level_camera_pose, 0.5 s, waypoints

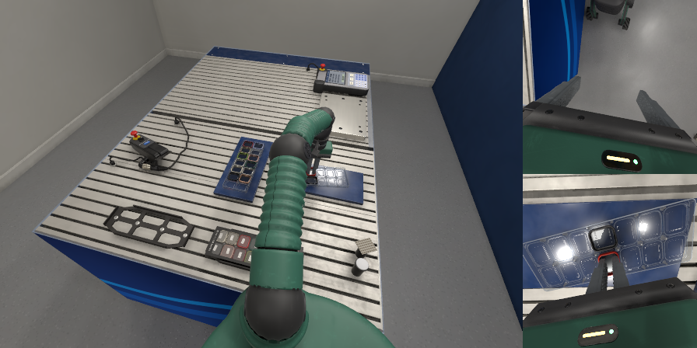R 206 747 682, 0 100 1, -100 0 6, 12. L -570 442 -28, 0 100 0, -27 0 -96, 110. Base. Head -74 48. Camera 777, 0 75 66, 100 0 0
R551687421500600501400500506012 L357610243500600500473500404110 B500500500 E500500

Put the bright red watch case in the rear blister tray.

R552687421500600501400500506000 L358610243500600500473500404110
